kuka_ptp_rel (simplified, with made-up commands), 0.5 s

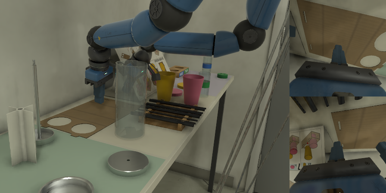R joints -13 6 84 -15 -64 15, 565 -159 60, 47 -13 -87, 1 99 -14, 0. L joints -22 31 48 7 -68 21, 596 -24 49, 14 -18 -97, 1 98 -18, 0. Torso joints 789. Base. Camera 30 747 362, 43 -85 -30, -89 -46 4

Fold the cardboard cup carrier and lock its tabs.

R: PTP_REL {A1 -0.05, A2 -0.07, A3 0.12, A4 -0.04, A5 -0.04, A6 0.04}
L: PTP_REL {A1 -0.51, A2 4.59, A3 -14.47, A4 0.52, A5 9.89, A6 -0.83}
L: GRIP(0.1)
